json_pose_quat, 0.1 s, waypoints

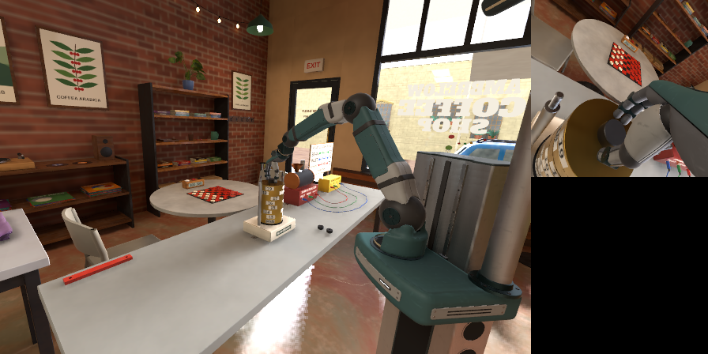R 347 -563 276, 0 0 -100, 43 -90 0, 50, tips 15 14 125, 21 79 126, 4 79 125. Base. Camera 527 577 550, -12 -97 -22, -99 12 4
{"arm": {"position": [0.347, -0.563, 0.276], "rotation": [0.000, -0.975, -0.221, -0.001], "gripper": 0.050, "thumb": [0.015, 0.014, 0.125], "index": [0.021, 0.079, 0.126], "middle": [0.004, 0.079, 0.125]}, "base": [0.000, 0.000, 0.000]}

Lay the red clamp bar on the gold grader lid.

{"arm": {"position": [0.339, -0.552, 0.306], "gripper": 0.049}}
